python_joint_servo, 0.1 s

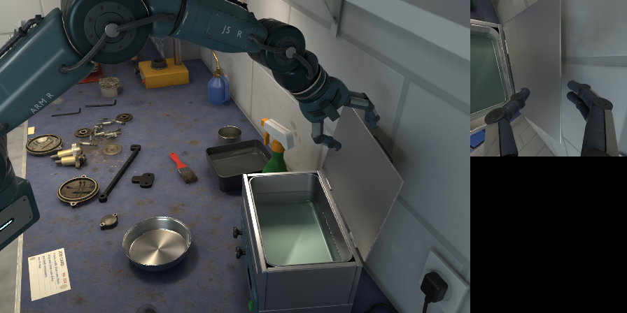R joints -40 -7 45 69 -6 24 18, 558 503 366, 49 47 -74, 64 38 67, 54, tips 0 -35 123, 10 34 124, -10 34 124. Torso joints 937. Camera 648 -166 752, -34 75 -56, 91 42 1
arm.servo_j([-0.701, -0.128, 0.788, 1.201, -0.111, 0.414, 0.319])
arm.gripper.move(0.054)
arm.move_thumb(0.000, -0.035, 0.123)
arm.move_index(0.010, 0.034, 0.124)
arm.move_middle(-0.010, 0.034, 0.124)
torso.move(0.937)

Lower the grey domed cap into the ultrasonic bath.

arm.servo_j([-0.764, -0.091, 0.718, 1.321, -0.199, 0.423, 0.436])
arm.gripper.move(0.065)
arm.move_thumb(0.000, -0.040, 0.123)
arm.move_index(0.010, 0.039, 0.123)
arm.move_middle(-0.010, 0.039, 0.124)
